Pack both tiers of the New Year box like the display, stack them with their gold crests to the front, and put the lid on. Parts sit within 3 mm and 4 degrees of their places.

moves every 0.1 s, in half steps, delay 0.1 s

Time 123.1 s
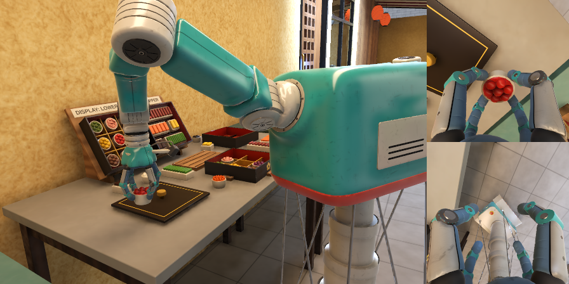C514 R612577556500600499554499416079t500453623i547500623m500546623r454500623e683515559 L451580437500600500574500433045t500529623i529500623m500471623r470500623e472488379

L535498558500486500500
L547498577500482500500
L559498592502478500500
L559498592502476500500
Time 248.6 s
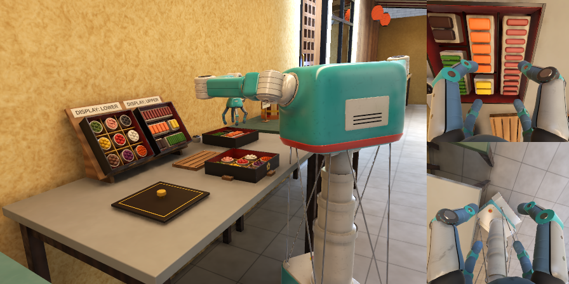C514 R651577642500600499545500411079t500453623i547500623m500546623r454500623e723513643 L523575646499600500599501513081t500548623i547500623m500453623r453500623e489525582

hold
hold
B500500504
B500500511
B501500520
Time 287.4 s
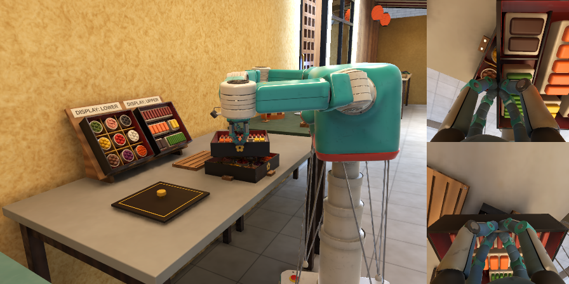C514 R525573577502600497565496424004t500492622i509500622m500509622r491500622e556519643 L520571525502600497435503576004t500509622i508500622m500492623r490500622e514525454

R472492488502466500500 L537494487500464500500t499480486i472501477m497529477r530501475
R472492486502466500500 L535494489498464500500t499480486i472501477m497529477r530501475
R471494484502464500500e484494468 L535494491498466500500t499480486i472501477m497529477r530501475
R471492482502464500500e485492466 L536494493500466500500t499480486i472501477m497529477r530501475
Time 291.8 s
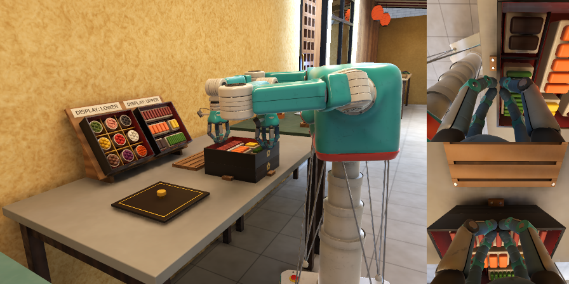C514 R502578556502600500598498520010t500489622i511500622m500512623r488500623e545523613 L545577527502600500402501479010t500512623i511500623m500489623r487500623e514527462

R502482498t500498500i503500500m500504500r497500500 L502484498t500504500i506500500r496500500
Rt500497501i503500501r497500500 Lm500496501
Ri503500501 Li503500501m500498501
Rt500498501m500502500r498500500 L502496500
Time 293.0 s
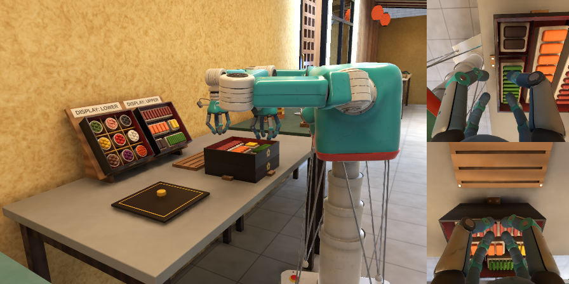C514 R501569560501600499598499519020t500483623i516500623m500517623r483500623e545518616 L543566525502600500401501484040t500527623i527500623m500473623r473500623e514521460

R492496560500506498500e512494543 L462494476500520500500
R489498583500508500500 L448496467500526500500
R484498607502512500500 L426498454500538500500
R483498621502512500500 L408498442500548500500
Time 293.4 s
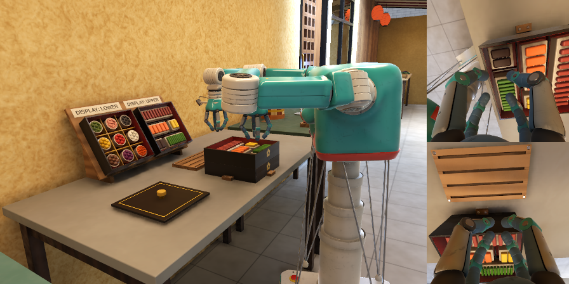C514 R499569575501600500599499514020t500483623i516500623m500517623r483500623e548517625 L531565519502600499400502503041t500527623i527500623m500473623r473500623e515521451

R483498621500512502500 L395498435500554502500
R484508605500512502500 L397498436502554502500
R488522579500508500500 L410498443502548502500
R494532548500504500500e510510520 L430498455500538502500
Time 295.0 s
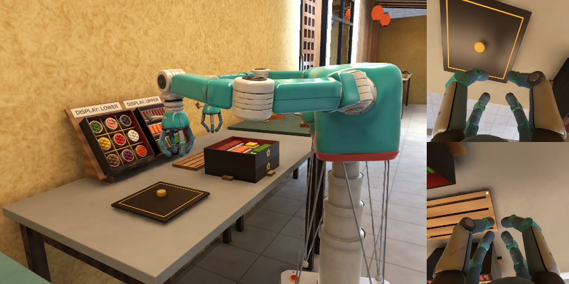C514 R495577604501600500600499503020t500483623i516500623m500517623r483500623e555521643 L467566481500600499459501591041t500527623i527500623m500473623r473500623e521522433

L444550466502530500500
L451574470502526502500
L470584477500518502500
L488572489
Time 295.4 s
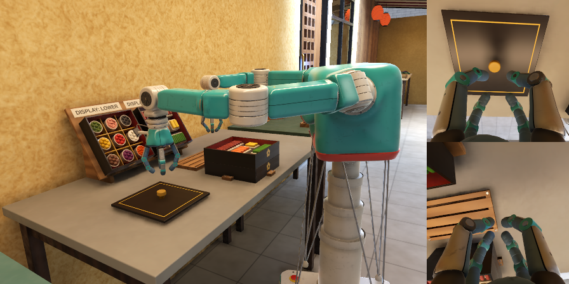C514 R494577604501600500600499503020t500483623i516500623m500517623r483500623e555521643 L456579474500600500477500597041t500527623i527500623m500473623r473500623e519527438

L496548497
L500524498
L502506500500502500500
L502498500
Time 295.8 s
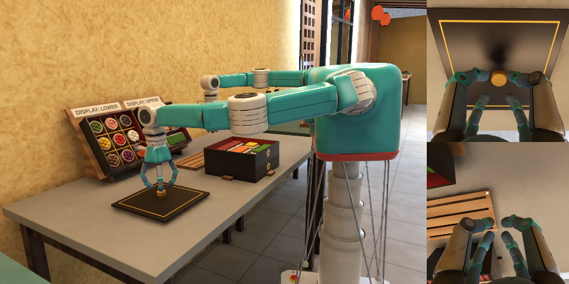C514 R494577604501600500600499503020t500483623i516500623m500517623r483500623e555521643 L454589473500600500480500598041t500527623i527500623m500473623r473500623e519532439

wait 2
Rt500502500i500500501m500500501
Rt500512499i500500504m500500503r500500503
Rt500527494i499500505m500499505r500500506
Rt500536488i500500506m500500506r499500506
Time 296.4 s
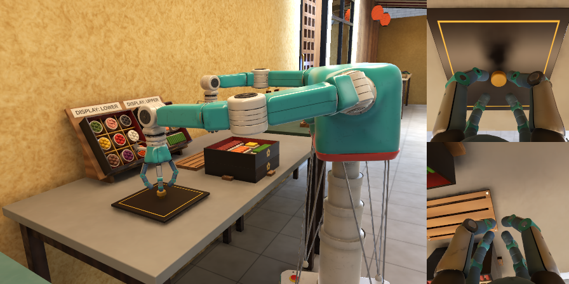C514 R494577604501600500600499503014t500490623i517500625m500517625r482500625e555521643 L454589473500600500480500598041t500527623i527500623m500473623r473500623e519532439

Rt500529488m500499504
Rt500516491i498500501m500503503r500500502
Rt500507495i498500500m500498500r501500501
Rt500504497m500495498r502500499
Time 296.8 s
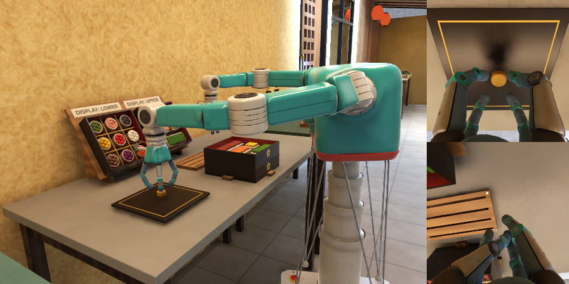C514 R494577604501600500600499503000t500518615i517500630m500524631r480500631e555521643 L454589473500600500480500598041t500527623i527500623m500473623r473500623e519532439

Rt500499501i491500492m500491492r508500493
Rt500490506i497500480m500492479r504500479
Rt500486507i504500467m500494466r498500466
Rt500485507i510500471m500498465r493500470
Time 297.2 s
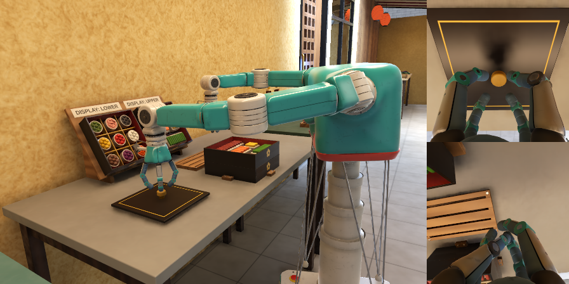C514 R494577604501600500600499503000t500517615i508500617m500522623r490500618e555521643 L454589473500600500480500598041t500527623i527500623m500473623r473500623e519532439

Rt500483507i509500482m500496473
Rt500491503i505500493m500501489r495500493
Rt500495501i504500498m500503497r496500498
Rt500499501i502500497m500501498r498500497
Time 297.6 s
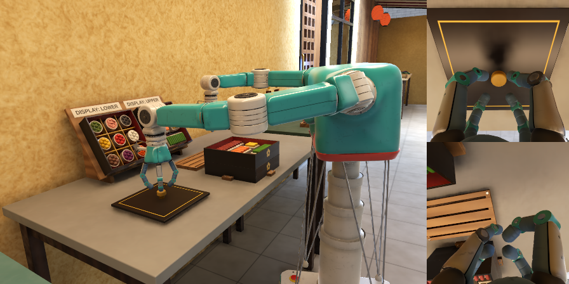C514 R494577604501600500600499503004t500501622i518500594m500519593r483500594e555521643 L454589473500600500480500598041t500527623i527500623m500473623r473500623e519532439

Rt500499499i492500502r508500502
Rt500485503i492500502r508500502
Rm500500499r508500502
Rt500485503i492500502r508500502
Rt500476505i492500501r508500501
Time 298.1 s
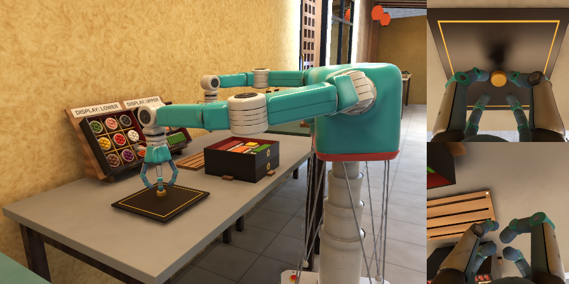C514 R494577604501600500600499503016t500490625i512500595m500519591r488500595e555521643 L454589473500600500480500598041t500527623i527500623m500473623r473500623e519532439

Rt500460504i492500501r508500501
Rt500461502i492500501r508500501
Rt500462495i492500500r508500500
Rt500467489i492500500r508500500
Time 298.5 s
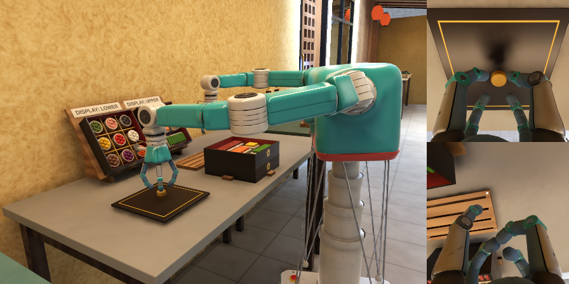C514 R494577604501600500600499503053t500452630i506500599m500519591r494500599e555521643 L454589473500600500480500598041t500527623i527500623m500473623r473500623e519532439

Rt500471487i492500500r508500500
Rt500474484i492500500r508500500
Rt500481486i492500500r508500500
Ri492500500r508500500
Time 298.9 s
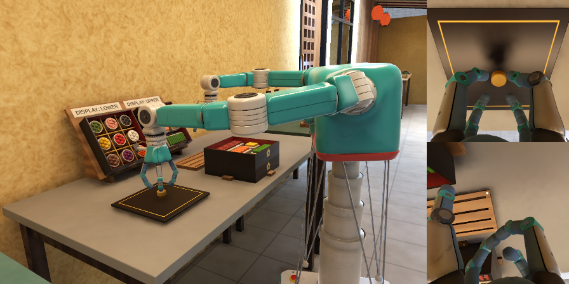C514 R494577604501600500600499503091t500415617i505500606m500519591r496500606e555521643 L454589473500600500480500598041t500527623i527500623m500473623r473500623e519532439

Rt500505504i492500500r508500500
Rt500496497i492500500r507500501
Rt500494496i493500501r505500501
Rt500492493i495500501r504500502
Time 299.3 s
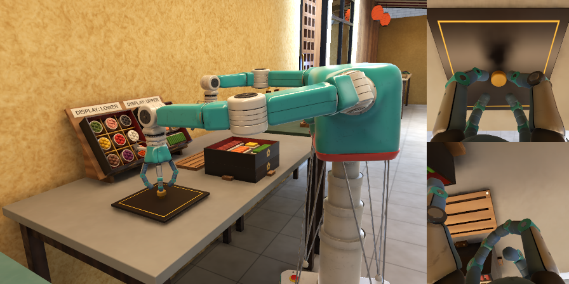C514 R494577604501600500600499503097t500409612i505500613m500519591r496500612e555521643 L454589473500600500480500598041t500527623i527500623m500473623r473500623e519532439

Ri497500502r503500502
Rt500499499i498500502r502500502
Ri499500503r500500503
Ri500500503r499500503
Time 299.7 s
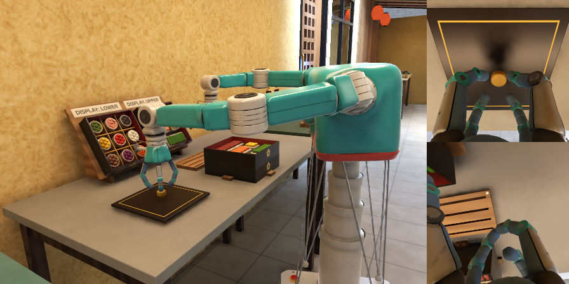C514 R494577604501600500600499503105t500401605i506500618m500519591r495500618e555521643 L454589473500600500480500598041t500527623i527500623m500473623r473500623e519532439

Ri502500503r498500503
Ri502500503r498500503
hold
hold
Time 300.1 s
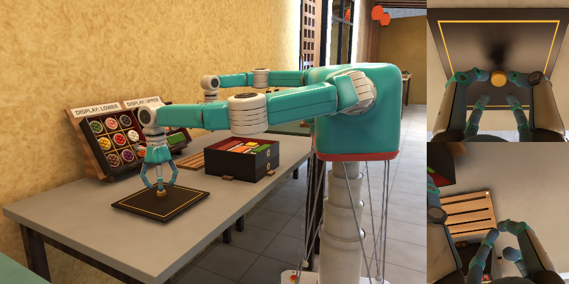C514 R494577604501600500600499503105t500401605i508500622m500519591r493500622e555521643 L454589473500600500480500598041t500527623i527500623m500473623r473500623e519532439

R502484498500498500500
R505472495500496500500
R514464480500492500500
R521464468500486500500
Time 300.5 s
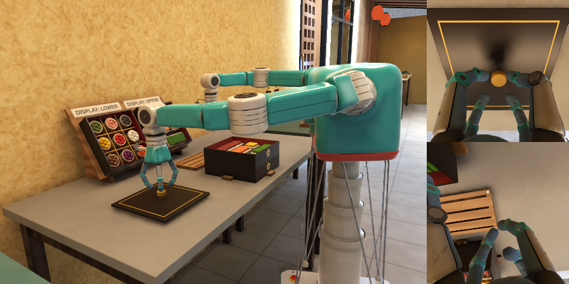C514 R495574604501600500600499504105t500401605i508500623m500519591r492500623e555520643 L454589473500600500480500598041t500527623i527500623m500473623r473500623e519532439

R521474466500484500500
R521488466500484500500
R528496455500478500500
R538498436500470500500
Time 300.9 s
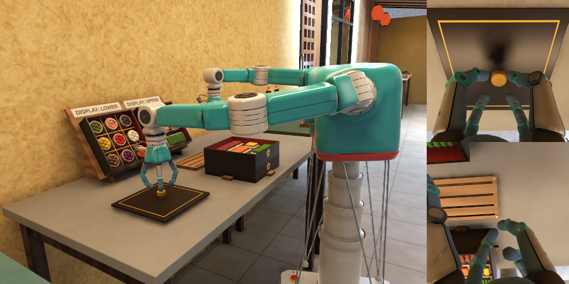C514 R499569597501600500599499516105t500401605i508500623m500519591r492500623e555518642 L454589473500600500480500598041t500527623i527500623m500473623r473500623e519532439

R550498414500460500500
R560498398502452500500
R564498389502448500500e476494448
R564498387500448500500e477494444
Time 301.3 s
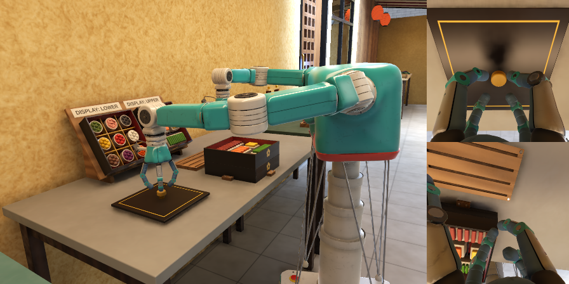C514 R509569579500600500590500544105t500401605i508500623m500519591r492500623e552518636 L454589473500600500480500598041t500527623i527500623m500473623r473500623e519532439

R565498391498450500500
R562500398500452498500
R548508418500460498500
R535520440500472500500
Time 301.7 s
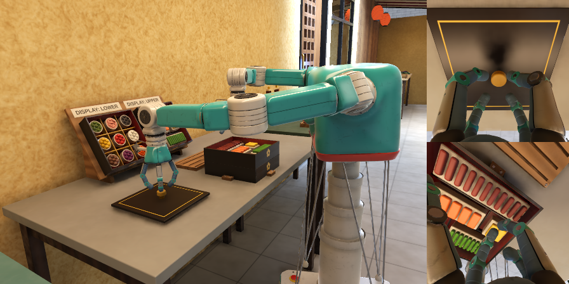C514 R523569555500600501566499575105t500401605i508500623m500519591r492500623e547517622 L454589473500600500480500598041t500527623i527500623m500473623r473500623e519532439

R519524467498486500500
R509524487498494500500
R502514498
R502504500
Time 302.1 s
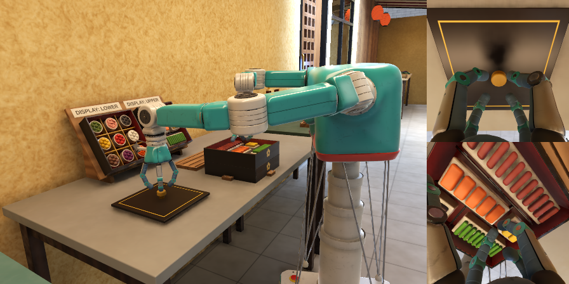C514 R528575546501600500555500583105t500401605i508500623m500519591r492500623e545521616 L454589473500600500480500598041t500527623i527500623m500473623r473500623e519532439

R502498500
hold
R502498500
R503504507
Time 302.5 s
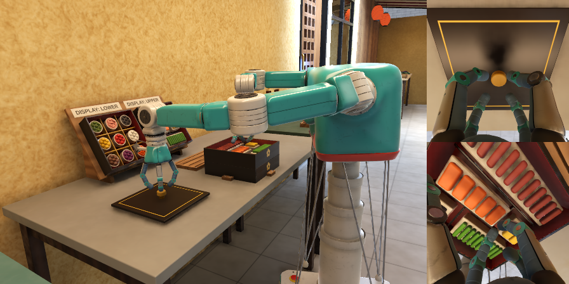C514 R528575546501600500555500584105t500401606i508500623m500519591r492500623e545521616 L454589473500600500480500598041t500527623i527500623m500473623r473500623e519532439

R503512513
R502518509
R502520502
R500512498
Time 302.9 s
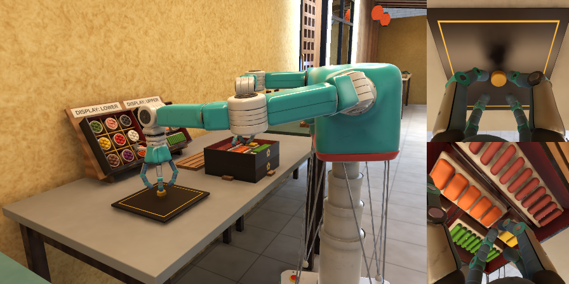C514 R528578548501600500555500584105t500401606i508500623m500519591r492500623e545523617 L454589473500600500480500598041t500527623i527500623m500473623r473500623e519532439

R499504496
R497500495
R499498496
Rr499500501
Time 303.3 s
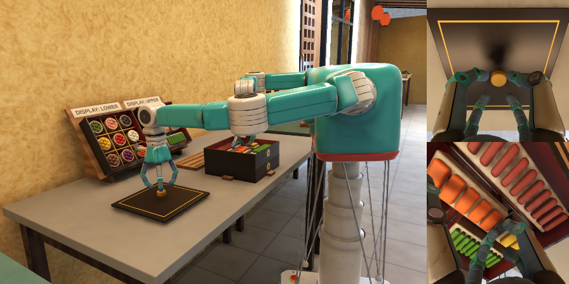C514 R527581547501600500555500583105t500401606i508500623m500519591r492500623e545524617 L454589473500600500480500598041t500527623i527500623m500473623r473500623e519532439

R500498498
hold
hold
Rr500500499
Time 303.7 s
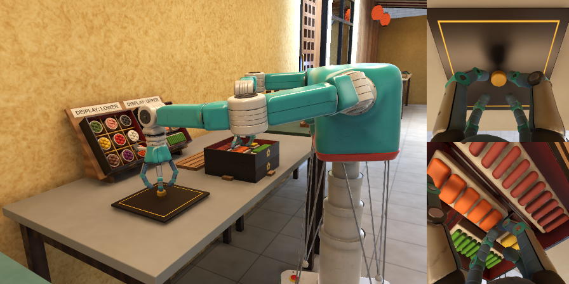C514 R527581547501600500555500583105t500401606i508500623m500519591r491500624e545524616 L454589473500600500480500598041t500527623i527500623m500473623r473500623e519532439

hold
R502494500
R502484500
R502472500
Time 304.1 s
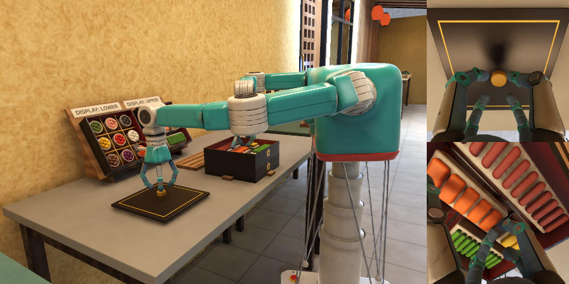C514 R527580547501600500555500583105t500401606i508500623m500519591r492500623e545524616 L454589473500600500480500598041t500527623i527500623m500473623r473500623e519532439

R502468498
R502468498r500500501
R502478498
hold
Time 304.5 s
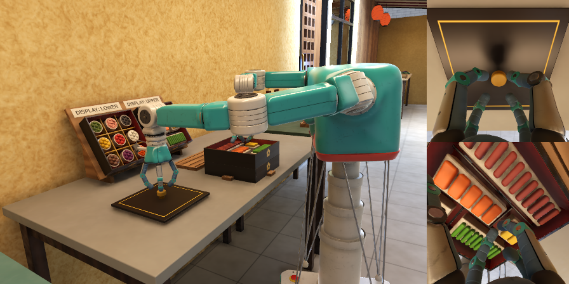C514 R527575547501600500555500583105t500401606i508500623m500519591r491500623e545521616 L454589473500600500480500598041t500527623i527500623m500473623r473500623e519532439

hold
R502498500
R502498500500502500500
R504494501500508500500
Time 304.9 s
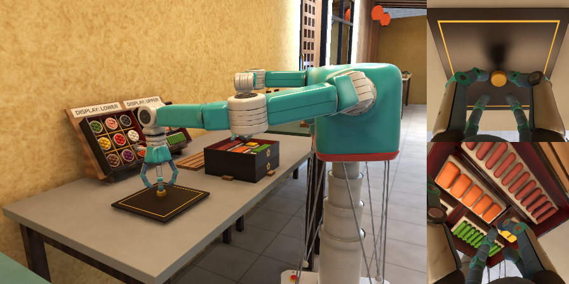C514 R527574547501600500555500583105t500401606i508500623m500519591r491500624e545521616 L454589473500600500480500598041t500527623i527500623m500473623r473500623e519532439

R505490503500518500500
R509490504500532502500e502488509
R513494507500546502500
R514498509500558500500
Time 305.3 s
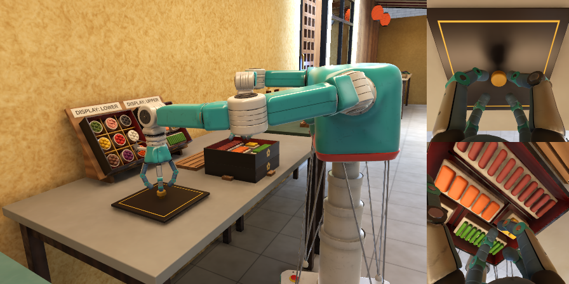C514 R528573547500600500566500575105t500401606i508500623m500519591r491500624e545519617 L454589473500600500480500598041t500527623i527500623m500473623r473500623e519532439

R516500510500564500500
R518498510500566502500
R518496510500566502500
R516496510500566500500
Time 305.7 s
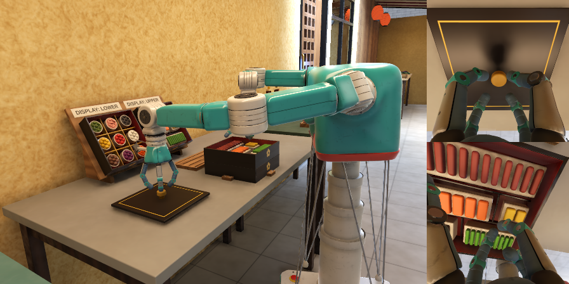C514 R531573549500600499593500537105t500401606i508500623m500519591r491500624e546519620 L454589473500600500480500598041t500527623i527500623m500473623r473500623e519532439

R517498508500566500500
R517498508500566500500e503494513
R516498510500564500500e504492511
R516498510500562500500
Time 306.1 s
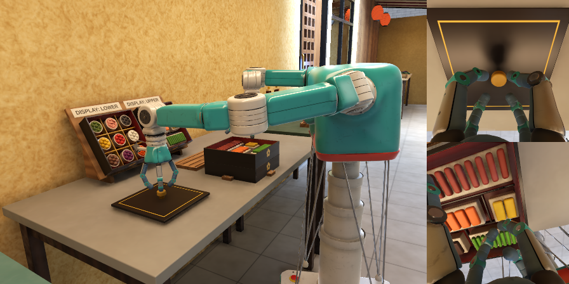C514 R535573551500600499599500487105t500401606i508500623m500519591r491500624e547519623 L454589473500600500480500598041t500527623i527500623m500473623r473500623e519532439

R517500508500558500500
R511508506500542500500
R505512503500524500500
R504508501
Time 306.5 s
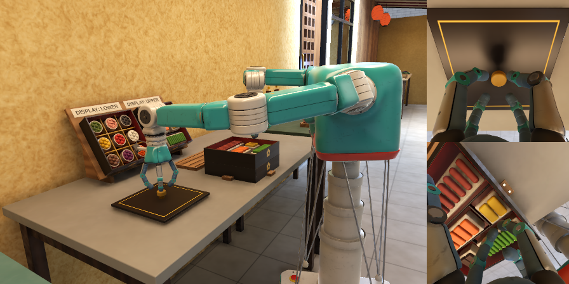C514 R538574553500600499586499448105t500401606i508500623m500519591r491500624e547518625 L454589473500600500480500598041t500527623i527500623m500473623r473500623e519532440

hold
hold
hold
R509504498
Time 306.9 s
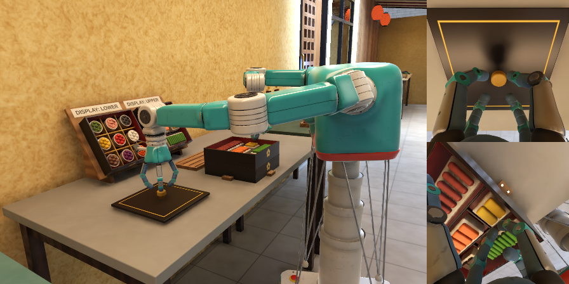C514 R538575553501600499583499445105t500401606i508500623m500519591r491500624e547519625 L454589473500600500480500598041t500527623i527500623m500473623r473500623e519532440

R515510497500502502500
R515516499
R508520500
R502516500
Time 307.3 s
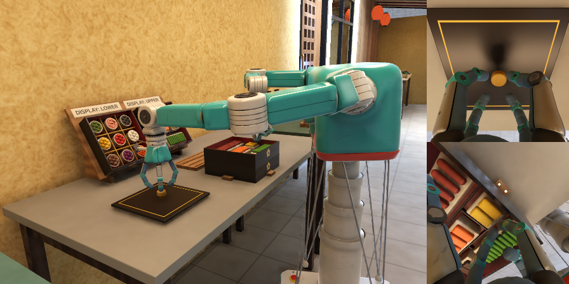C514 R540578553500600499583500444105t500401606i508500623m500519591r491500624e547521625 L454589473500600500480500598041t500527623i527500623m500473623r473500623e519532440

R500510500
R498504502
hold
R500498502i502500500
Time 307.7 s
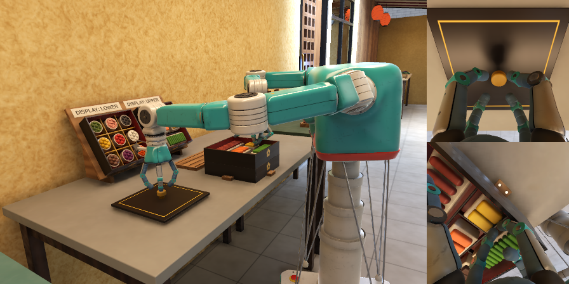C514 R540581553500600499583499444105t500401606i508500623m500519591r491500624e547523625 L454589473500600500480500598041t500527623i527500623m500473623r473500623e519532440

hold
Ri503500500
Ri504500501
Ri505500502
Ri506500503
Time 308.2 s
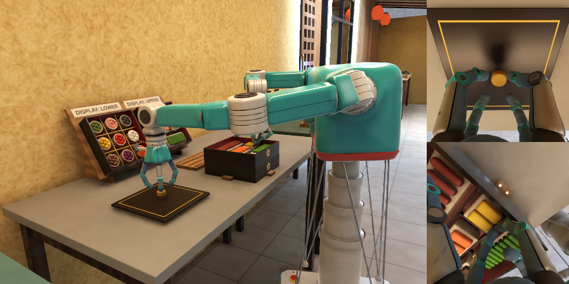C514 R540581553500600499583499444105t500401606i507500622m500519591r491500624e547523625 L454589473500600500480500598041t500527623i527500623m500473623r473500623e519532440

Ri507500504
Ri507500504
Ri507500504
Ri506500503
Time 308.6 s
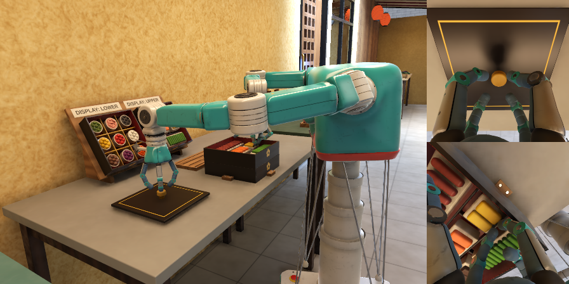C514 R540581553500600499583499444105t500401606i509500624m500519591r491500624e547523625 L454589473500600500480500598041t500527623i527500623m500473623r473500623e519532440

Ri504500501
Ri503500500
Ri502500498
hold
Ri503500498
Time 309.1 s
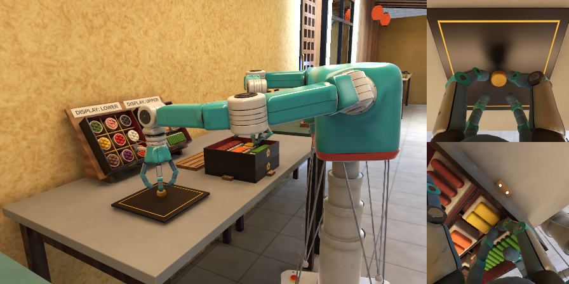C514 R540581553500600499583499444105t500401606i508500622m500519591r491500624e547523625 L454589473500600500480500598041t500527623i527500623m500473623r473500623e519532440

Ri504500501
R502496500i505500503
R502486500i503500504
R504474501i501500503
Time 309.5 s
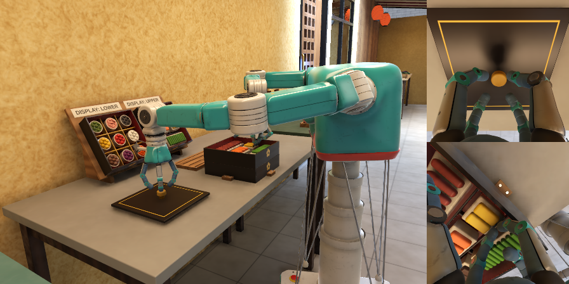C514 R540580553500600499583499444105t500401606i508500622m500519591r491500624e547523625 L454589473500600500480500598041t500527623i527500623m500473623r473500623e519532440

R502466500i500500502
R502466498i499500500
R502478498i499500499
hold
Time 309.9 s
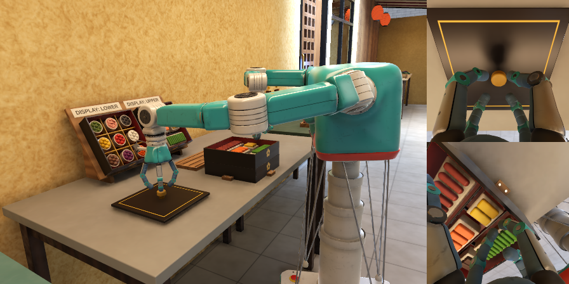C514 R540574553500600499583500444105t500401606i509500624m500519591r491500624e548519625 L454589473500600500480500598041t500527623i527500623m500473623r473500623e519532440

hold
hold
R500490500500506500500
R500484502500514500500
R499486506500528500500
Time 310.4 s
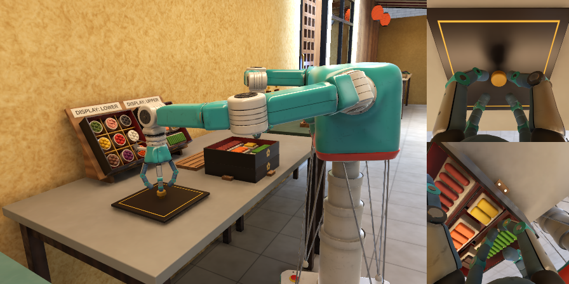C514 R540573553500600499582499443105t500401606i509500623m500519591r491500624e548518625 L454589473500600500480500598041t500527623i527500623m500473623r473500623e519532440

R500492508500542500500
R498496508500554500500
R498498510500562500500
R498498512500566500500e504494511
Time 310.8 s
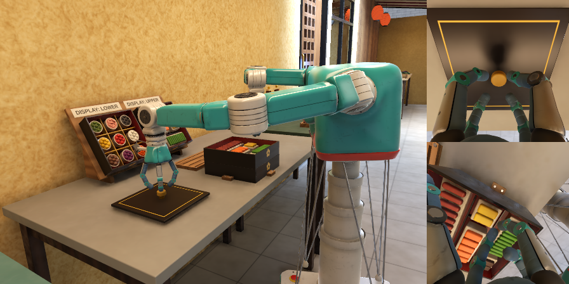C514 R539572555500600499561499421105t500401606i509500623m500519591r491500624e548517627 L454589473500600500480500598041t500527623i527500623m500473623r473500623e519532440

R498498510500566502500e504488509
R498498510500564502500
R498496512500564500500
R498498512500564500500
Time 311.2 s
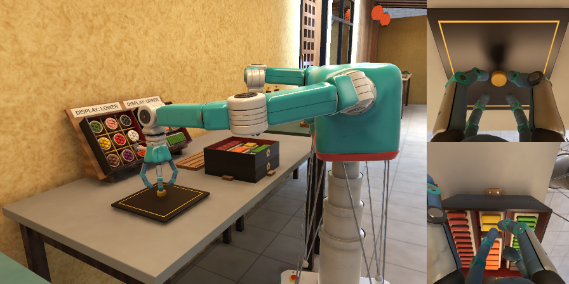C514 R538572557499600499516499401105t500401606i509500623m500519591r491500624e549516629 L454589473500600500480500598041t500527623i527500623m500473623r473500623e519532439

R498498510500566500500
R498498510500564500500
R498498510500560500500
R498498508500546500500
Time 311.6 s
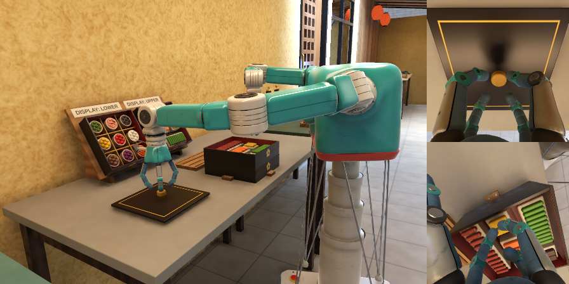C514 R538572560500600500467500406105t500401606i509500623m500519591r491500624e550515631 L454589473500600500480500598041t500527623i527500623m500473623r473500623e519532439

R501500504505528497500
R500506500518514490500
R499510494535504479500
R498510491545500470500e475488405
